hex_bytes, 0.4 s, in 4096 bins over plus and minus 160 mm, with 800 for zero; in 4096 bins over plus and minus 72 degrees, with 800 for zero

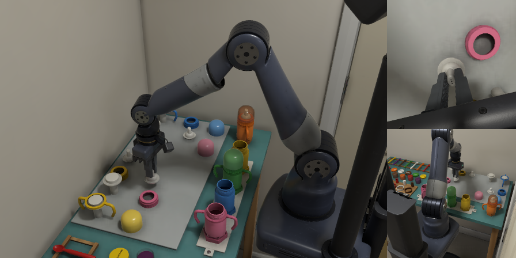R -142 815 928, -1 100 0, -44 -1 -90, 13. Base. Camera 883, -1 58 82, 100 1 0

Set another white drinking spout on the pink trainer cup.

BA995F62D7FF807666E9E800800800
